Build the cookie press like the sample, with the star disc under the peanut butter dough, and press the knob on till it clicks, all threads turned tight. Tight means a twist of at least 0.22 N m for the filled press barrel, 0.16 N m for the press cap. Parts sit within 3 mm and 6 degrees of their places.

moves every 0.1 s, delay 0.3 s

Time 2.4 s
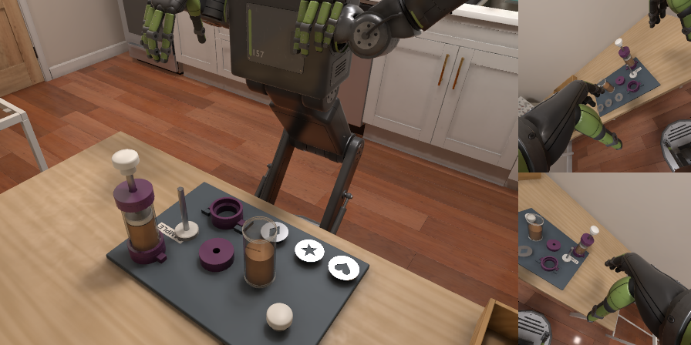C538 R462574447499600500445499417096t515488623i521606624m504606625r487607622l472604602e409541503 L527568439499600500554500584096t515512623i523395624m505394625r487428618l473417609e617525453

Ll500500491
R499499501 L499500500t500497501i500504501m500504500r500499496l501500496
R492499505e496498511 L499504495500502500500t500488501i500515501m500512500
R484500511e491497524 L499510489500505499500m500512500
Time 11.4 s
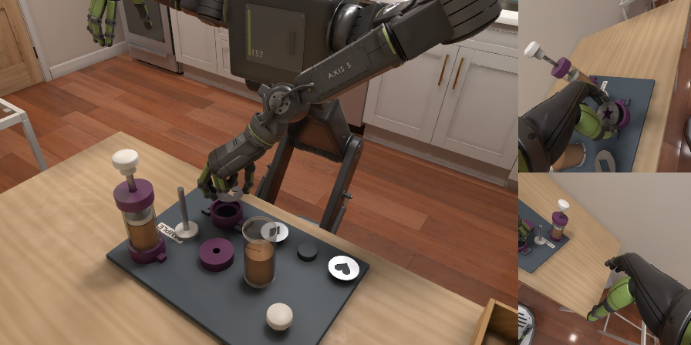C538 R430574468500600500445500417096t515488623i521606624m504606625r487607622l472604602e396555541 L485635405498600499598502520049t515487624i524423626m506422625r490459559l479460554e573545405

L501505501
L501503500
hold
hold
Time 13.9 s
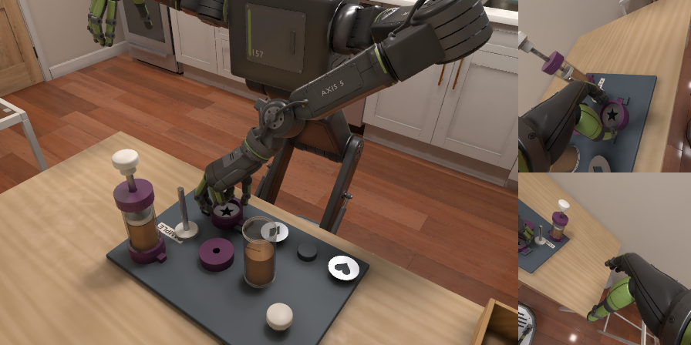C538 R430574468500600500445500417096t515488623i521606624m504606625r487607622l472604602e396555541 L484641404498600499598502520058t515491625i524418626m506418625r490459559l479460554e571551402

Ll500500502
Lr500500502
hold
Ll501500501
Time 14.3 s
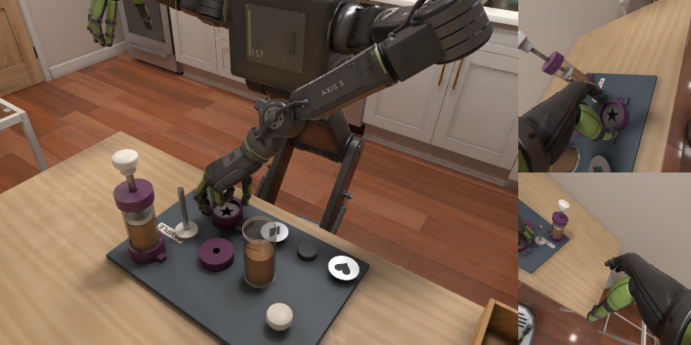C538 R430574468500600500445500417096t515488623i521606624m504606625r487607622l472604602e396555541 L484641404498600499598502520060t515491625i524415626m506416625r490460565l478460557e571551402

L501498501t500505500i500495500m500495500
L502488500501500499500l500501501
L503476499l500501501e502479510
L504464498500499499500e513480511
L508459495500496499500e519482512
L513465480500488500500e520484512
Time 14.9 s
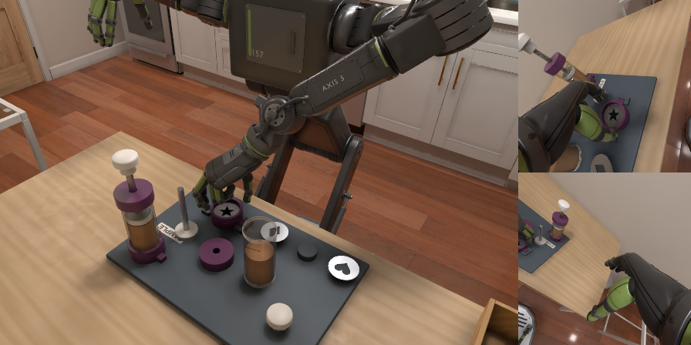C538 R430574468500600500445500417096t515488623i521606624m504606625r487607622l472604602e396555541 L484638403499600500598501520069t515495625i524411626m506411625r490460566l478460559e570548403

L517476465500479500500e518491509
L518482457500475499500e518502503
L518482456500474500500e515504502
L518482456500473500500e509498504
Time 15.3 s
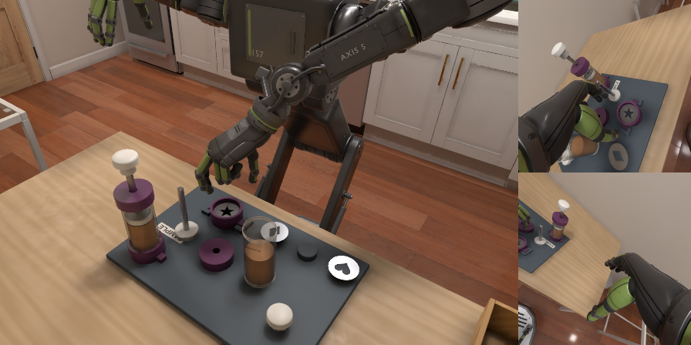C538 R430574468500600500445500417096t515488623i521606624m504606625r487607622l472604602e396555541 L488623397499600500594501533070t515496625i524410626m506411625r490460566l478461559e578540408

L518482458500474500500
L516485465500478499500
L512489472499482499500
L507497482499489500500
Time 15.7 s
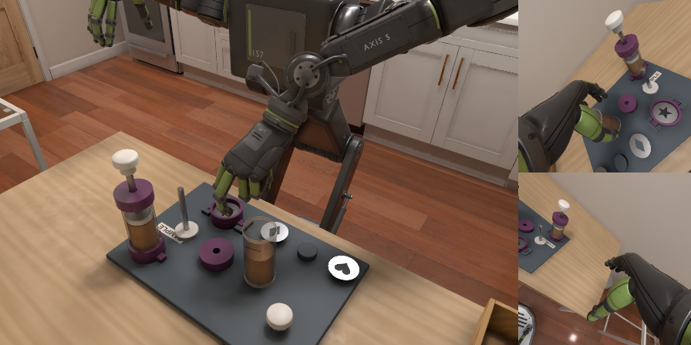C538 R430574468500600500445500417096t515488623i521606624m504606625r487607622l472604602e396555541 L497615378499600501573500568070t515496625i524410626m506411625r490460566l478461559e585540410

L504503491499495500500
L502504498
hold
L501500502500500500500
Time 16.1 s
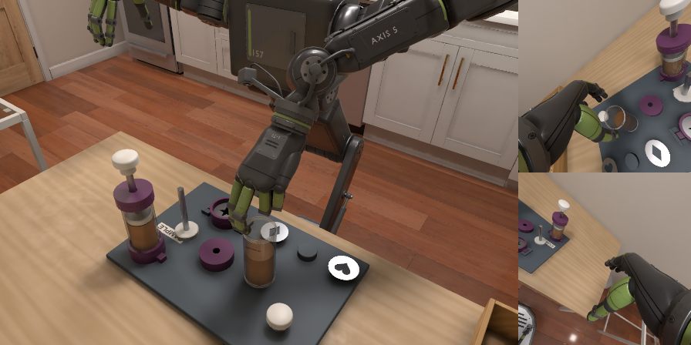C538 R430574468500600500445500417096t515488623i521606624m504606625r487607622l472604602e396555541 L501612367499600500556500583070t515496625i524410626m506411625r490460566l478461559e584538411

L501499501
L501500501
L501507501
L501515502
L501519502
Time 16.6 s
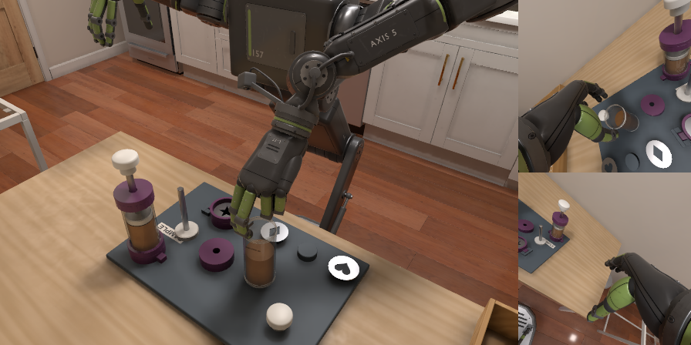C538 R430574468500600500445500417096t515488623i521606624m504606625r487607622l472604602e396555541 L502613367500600500555500583070t515496625i524410626m506411625r490460566l478461559e584538411

L501519501t500496500i500503500m500505500
L501515501501500500500
L500509501t500496500i500503500m500505500
L501504501t500497500i500503500m500502500
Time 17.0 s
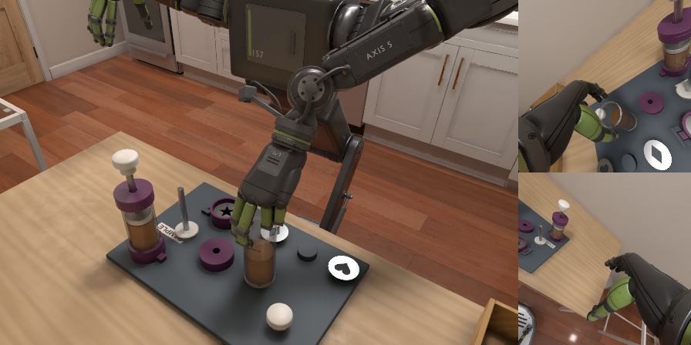C538 R430574468500600500445500417096t515488623i521606624m504606625r487607622l472604602e396555541 L502620367500600500555500583070t515496625i524411626m506411625r490460566l478461559e583540409

Lt500501500i500499500
L501499501t500492500i499503500m500505500r500500499l501500499
Lt500496500i500504500r501500500l501500500
Lt500496500i500503500m500505500r500500501
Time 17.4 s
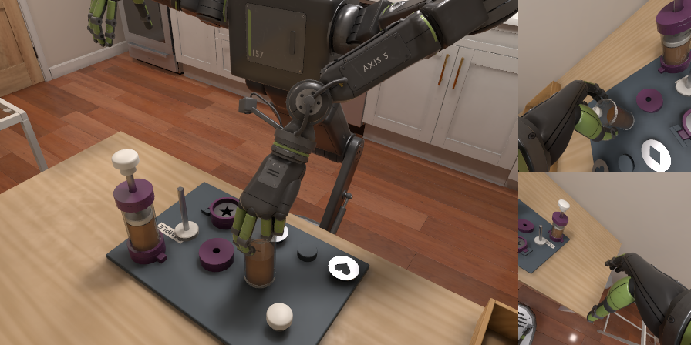C538 R430574468500600500445500417096t515488623i521606624m504606625r487607622l472604602e396555541 L502624367500600501555499583060t515491625i524415626m506416625r490460566l478461559e581542408

Lt500496500i500504500m500499500
Lt500501500i500504500m500499500
Li500504500
Lt500498500i500501500m500502500r500500499
Lt501484498i499507499m500508498r500500498l500500499
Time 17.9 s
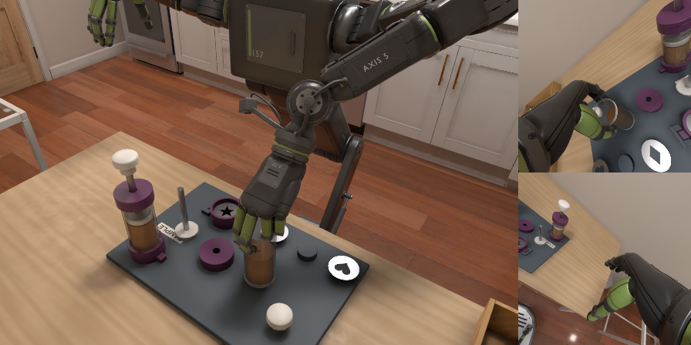C538 R430574468500600500445500417096t515488623i521606624m504606625r487607622l472604602e396555541 L502624367500600501555500583053t515487625i524418626m506420626r490460567l479461559e582542408

Lt502471494i499513498m500514497r500500497l500500497
Lt503465490i498518496m500517495r500500497
Lm500517495r500500497l501500497
Lt503464490i498520496m500520495r500500497
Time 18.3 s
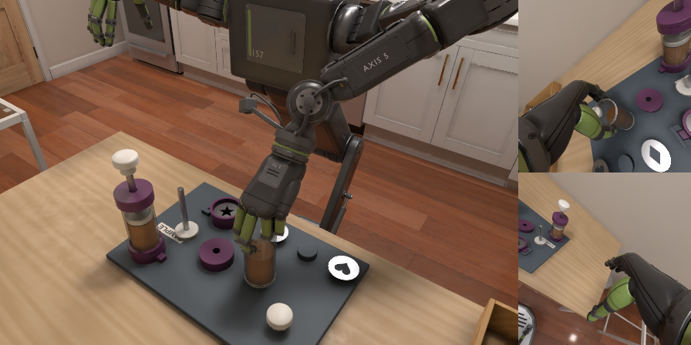C538 R430574468500600500445500417096t515488623i521606624m504606625r487607622l472604602e396555541 L502624367500600501555500583050t515486625i524420626m506420625r490460566l479461559e582542408

Lr500500497l501499498
Lr500500497l500500498
L500497501
L500488502499500500500t502464489m500519494r500499497l500500498
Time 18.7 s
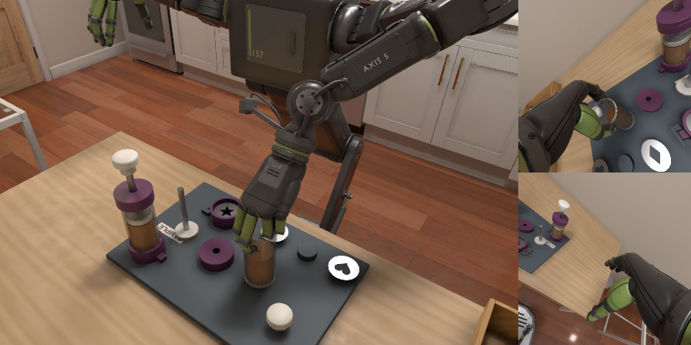C538 R430574468500600500445500417096t515488623i521606624m504606625r487607622l472604602e396555541 L502624367500600501555499583048t516484624i524421625m506421625r490460562l479461555e582542408

L499477504
L494472515e502489507
L488473529t503464489r500499499l500499499e500494504
L484482539500500499500e494495502
